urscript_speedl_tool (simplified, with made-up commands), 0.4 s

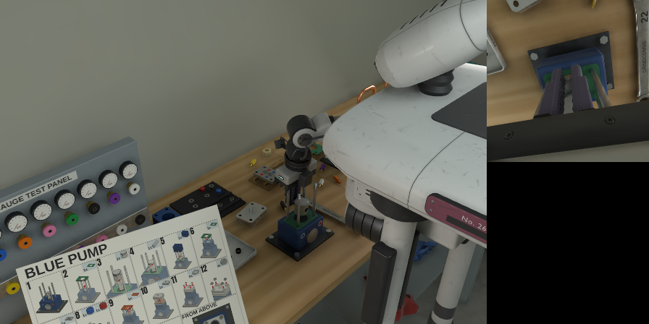R 104 813 1066, -8 99 9, 74 0 68, 10. Base. Camera 1751, -2 54 84, 100 3 0

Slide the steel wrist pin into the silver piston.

speedl(in_tool([-0.002, 0.001, 0.000, 0.00, 0.00, 0.00]), a=5)
rq_move(196)
set_base([0.000, 0.000, 0.000])
